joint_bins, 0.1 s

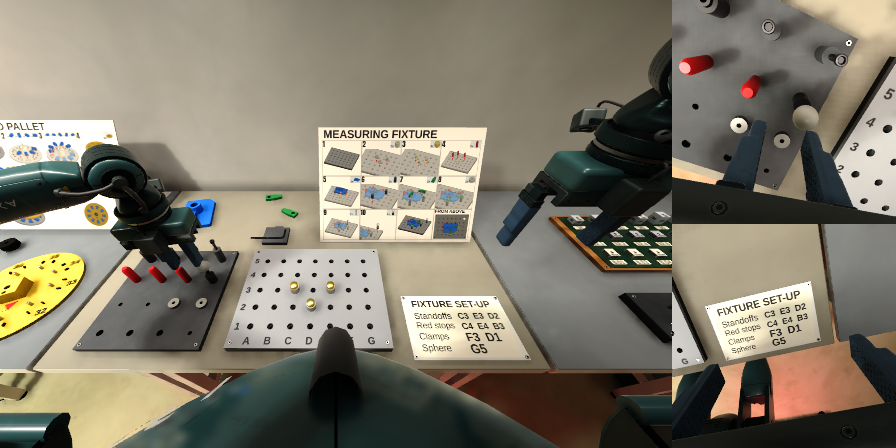R joints 112 75 -88 125 -71 106 -127, 332 -306 242, 0 0 -100, 0 -100 0, 110. L joints 99 71 -103 118 -89 85 -123, 389 309 106, 0 -1 -100, 17 -99 0, 32. Torso joints 397. Base. Head 0 44. Camera 111 0 479, 72 0 -69, 0 -100 0

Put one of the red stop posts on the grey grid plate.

128 128 128 128 128 128 128 255 127 136 129 120 127 130 115 75 128 128 128 128 128 128
